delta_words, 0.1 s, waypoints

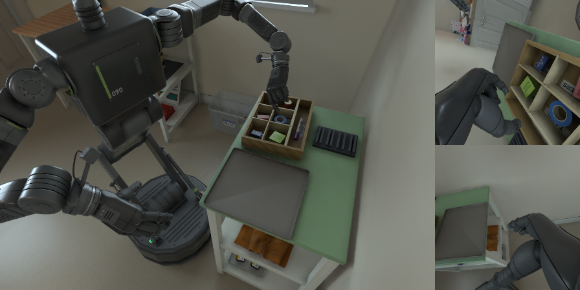R -186 535 305, 34 70 62, 70 26 -67, 96, tips 15 -12 123, 21 106 124, 4 106 125, -13 107 122, -28 104 102. L 215 626 766, 40 86 -31, 60 0 80, 35, tips 15 -12 124, 15 -81 125, 7 -43 74, -10 -40 65, -22 -39 59. Base. Camera 1565, -4 74 67, 100 5 0

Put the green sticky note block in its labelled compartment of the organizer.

R near 1 L right 10 up 28 away 38 tipaway 0t500500500i500500500m500500499r500500501l500500500 B500500500
